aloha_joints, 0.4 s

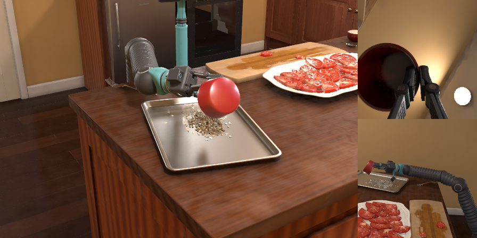R joints -23 24 67 108 46 -53, 693 438 1044, 37 90 20, -66 10 75, 6. Torso joints 140. Camera 1744 610 1446, -87 -23 -43, -25 97 -1
[-0.395, 0.419, 1.171, 1.877, 0.810, -0.930, 0.06, 0.140]

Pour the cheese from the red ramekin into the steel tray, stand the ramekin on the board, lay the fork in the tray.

[-0.404, 0.367, 1.145, 1.607, 0.779, -0.522, 0.00, 0.141]
